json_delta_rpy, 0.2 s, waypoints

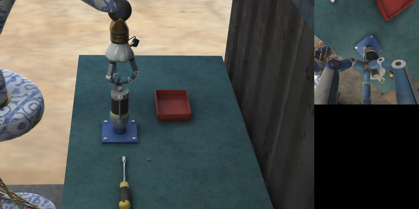R 477 164 181, 5 -9 -99, 75 -65 9, 13, tips 0 -14 132, 12 8 132, -13 7 133. Base. Camera 1089 -1169 1113, -28 77 -57, 93 36 4

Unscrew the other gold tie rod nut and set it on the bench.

{"arm": {"position": {"x": -0.3, "y": -0.1, "z": -1.7}, "rotation": {"roll": 2.2, "pitch": -2.3, "yaw": -29.6}, "thumb": {"thumb_x": 0.0, "thumb_y": 0.7, "thumb_z": 0.0}, "index": {"index_x": -0.8, "index_y": -0.7, "index_z": 0.0}, "middle": {"middle_x": 0.3, "middle_y": -0.1, "middle_z": 0.0}}, "base": {"forward": 0.1, "left": 0.0, "turn_left": 0.0}}
